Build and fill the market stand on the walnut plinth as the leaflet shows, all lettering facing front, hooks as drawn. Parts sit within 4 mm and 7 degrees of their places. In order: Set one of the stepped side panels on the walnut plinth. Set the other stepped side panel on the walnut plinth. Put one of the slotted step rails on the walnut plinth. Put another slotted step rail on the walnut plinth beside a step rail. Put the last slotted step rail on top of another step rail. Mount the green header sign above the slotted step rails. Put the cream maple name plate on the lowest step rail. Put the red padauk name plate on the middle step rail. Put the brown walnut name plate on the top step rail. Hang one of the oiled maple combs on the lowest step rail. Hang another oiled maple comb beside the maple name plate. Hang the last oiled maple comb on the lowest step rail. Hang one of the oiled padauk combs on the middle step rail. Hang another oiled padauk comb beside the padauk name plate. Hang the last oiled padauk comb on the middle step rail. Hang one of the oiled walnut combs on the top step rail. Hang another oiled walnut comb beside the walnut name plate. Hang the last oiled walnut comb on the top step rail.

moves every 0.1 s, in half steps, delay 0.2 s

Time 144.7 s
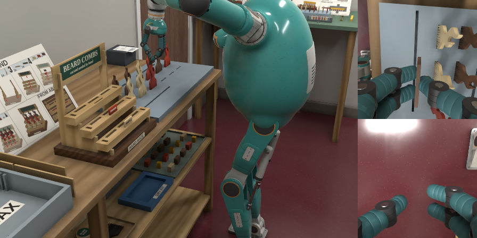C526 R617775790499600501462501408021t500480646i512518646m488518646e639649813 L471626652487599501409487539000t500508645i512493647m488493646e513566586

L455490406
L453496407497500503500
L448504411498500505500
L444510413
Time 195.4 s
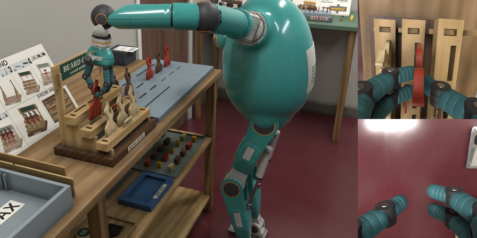C526 R617775790499600501462501408021t500480646i512518646m488518646e639649814 L434629573484599499409485539002t500510645i512491646m488491646e518574580

hold
hold
L500506500502498504500
L500512500502498506500
L504510498502498504500
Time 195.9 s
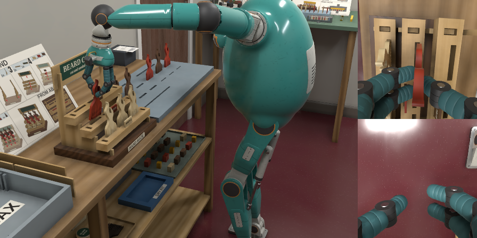C526 R617775790499600501462501408021t500480646i512518646m488518646e639649814 L434629573483599499409485538002t500510645i512491646m488491646e518574579

L506508498
L506506498
L504506498499500498500
L496504502499500492500
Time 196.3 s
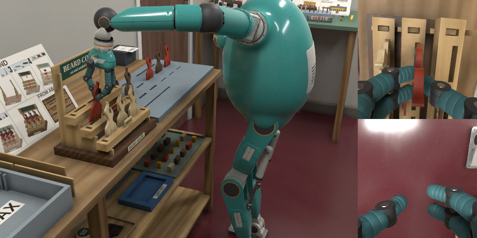C526 R617775790499600501462501408021t500480646i512518646m488518646e639649814 L435631573481598500409482537002t500510645i512491646m488491646e520575578

L484502504498500484500
R498500501 L479504502500500478500
L480506498503502477500
L486502497
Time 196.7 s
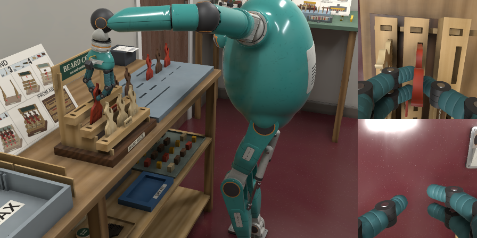C526 R617775790499600501462501408021t500480646i512518646m488518646e639649814 L433632573489599499408490537002t500510645i512491646m488491646e511574584

hold
hold
hold
L498508501499500498500
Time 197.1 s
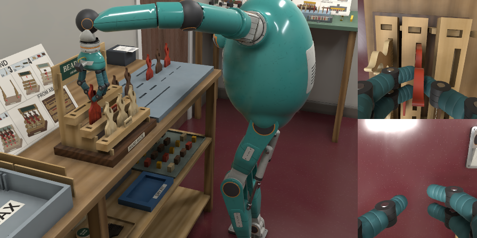C526 R616775790499600501462501408021t500480646i512518646m488518646e639649814 L431633573497600500408497538002t500510645i512491646m488491646e506574588

L496516502498500496500
L496520502498500496500
L496518500498500496500t500483492i500513495m500512495
Lt500494498i500505499m500504499
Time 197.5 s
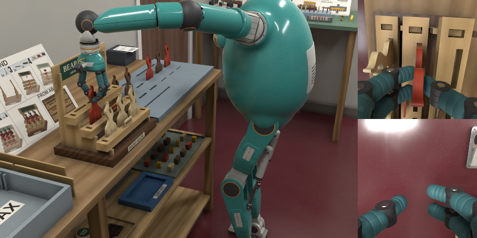C526 R617775790499600501462501408021t500480646i512518646m488518646e639649814 L431635573499600500408499538002t500510645i512491646m488491646e504575589

Lt500501500i500499500m500499500
Lt500502500i500498500m500498500
Lt500503499i500497499m500497499
L500502500t500504499i500496499m500496499
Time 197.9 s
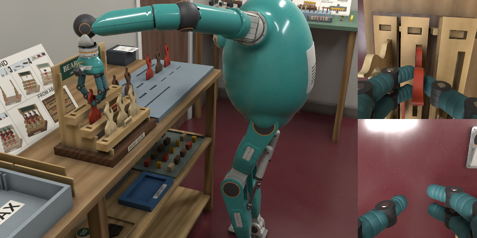C526 R617775790499600501462501408021t500480646i512518646m488518646e639649814 L430637573500600499408501538006t500512645i512490647m488489646e503575590

Lt500505500i500495500m500495500
hold
L502496499
L502480499
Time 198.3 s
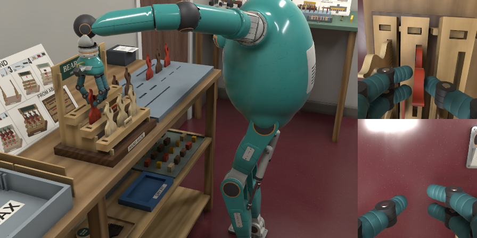C526 R617775790499600501462501408021t500480646i512518646m488518646e639649814 L430637573500600499408500538015t500517645i512485646m488485646e503575590

L500462500i500499500
L500444500
L502436506
L518442527
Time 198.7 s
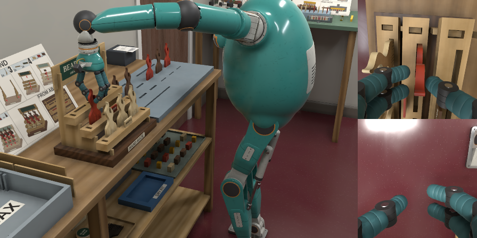C526 R617775790499600501462501408021t500480646i512518646m488518646e639649814 L430631573500600499407500538017t500518645i512484647m488484646e503574590

L535456553
L549468573
L557478587
L556482594
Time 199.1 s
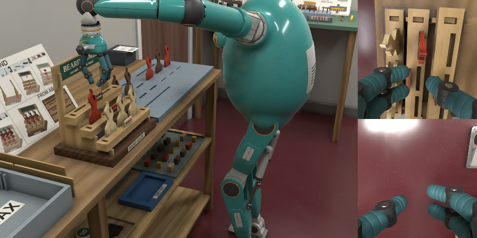C526 R616775790499600501462501408021t500480646i512518646m488518646e639649814 L436620581500600499408500538017t500518645i512483647m488484646e511571585

L552486595502500499500
L548492599
L542496602
L533500605
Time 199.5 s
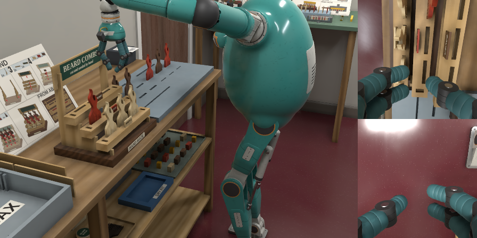C526 R617775790499600501462501408021t500480646i512518646m488518646e639649814 L448616601499600499408500538017t500518645i512483647m488484646e518572580

L525506609
L518512607e472478527
L513516609e464474534
L504520609e457474544
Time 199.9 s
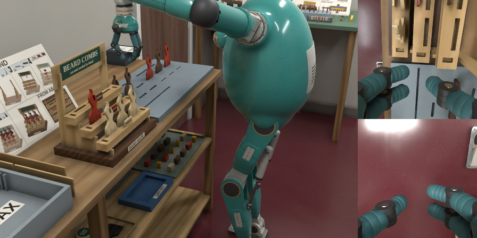C526 R617775790499600501462501408021t500480646i512518646m488518646e639649814 L455617624500600499408500538017t500518645i512483647m488484646e514569584

L499528607502502499500e452478550
L496524606
L496526606
L496526606
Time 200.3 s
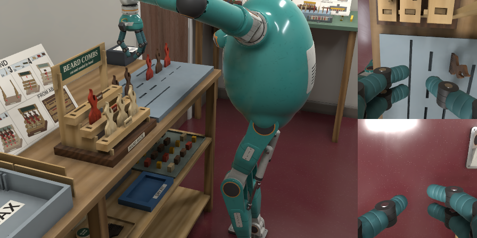C526 R617775790499600501462501408021t500480646i512518646m488518646e639649814 L456621648500600499408500539017t500518645i512483647m488484646e504563595

L497526607
L501524608503500501500e456488577
L505526606e460488581
L507524605
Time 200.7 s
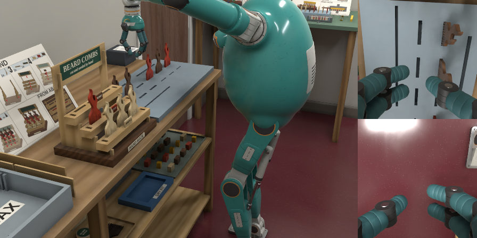C526 R617775790499600501462501408021t500480646i512518646m488518646e639649814 L455627672500600500408500539017t500518645i512483647m488484646e493561611

L509526606
L511522606
L516524606
L519522605e484504593
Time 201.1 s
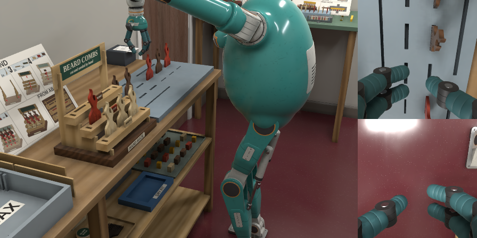C526 R616775790499600501462501408021t500480646i512518646m488518646e639649814 L457632695500600500408500539017t500518645i512483647m488484646e485560631

L521520604e491504593
L520520600
L520522591501502502500
L516512569
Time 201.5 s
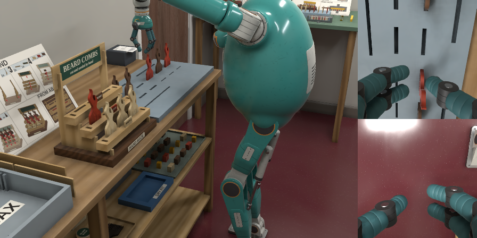C526 R617775790499600501462501408021t500480646i512518646m488518646e639649814 L461637718500600500408500539017t500518645i512483647m488484646e482562652

L510508546
L505506522
hold
hold
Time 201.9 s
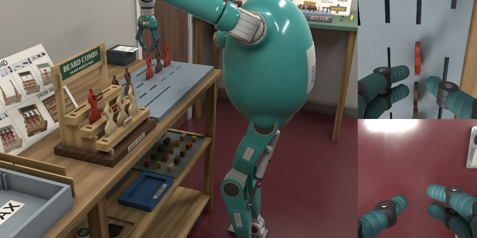C526 R617775790499600501462501408021t500480646i512518646m488518646e639649814 L464640732499600500408499540017t500518645i512483647m488484646e483564662

hold
hold
hold
L499502498
hold
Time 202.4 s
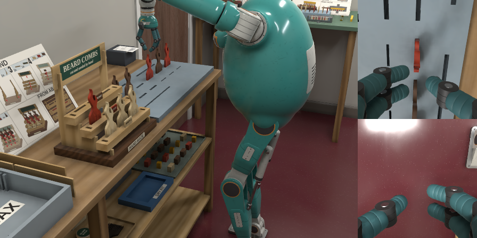C526 R617775790499600501462501408021t500480646i512518646m488518646e639649814 L464640732499600501408499540017t500518645i512483647m488484646e482564662

hold
hold
L501512502
L501526502
L500540500502500499500
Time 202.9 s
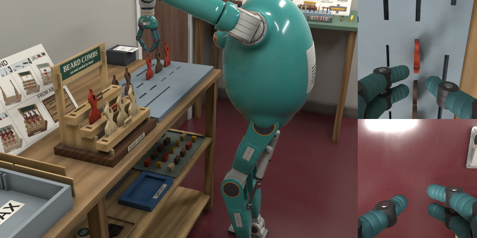C526 R617775790499600501462501408021t500480646i512518646m488518646e639649814 L464640732499600501408499540017t500518645i512483647m488484646e482565662

L500546500
L500550500
L500548500
L500540500
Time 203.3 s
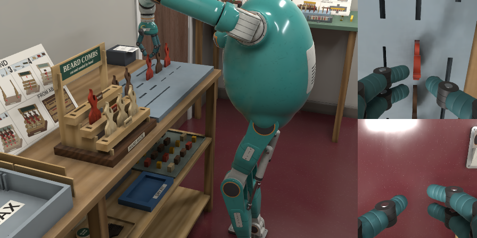C526 R617775790499600501462501408021t500480646i512518646m488518646e639649814 L464650732499600501408499540017t500518645i512483647m488484646e481570662

L500528500
L500516500
hold
hold
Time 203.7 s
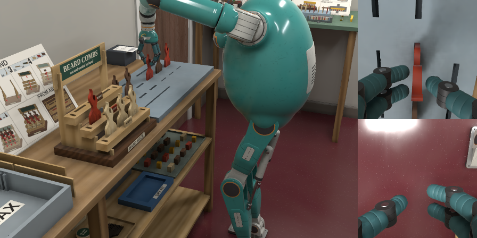C526 R616775790499600501462501408021t500480646i512518646m488518646e639649814 L464657732500600501408499540017t500518645i512483647m488484646e480573663

Lt500497501i500504500m500503501
Lt500496501i500505500m500504501
Lt500496500i500505500m500504500
Lt500494500i500505500m500506500
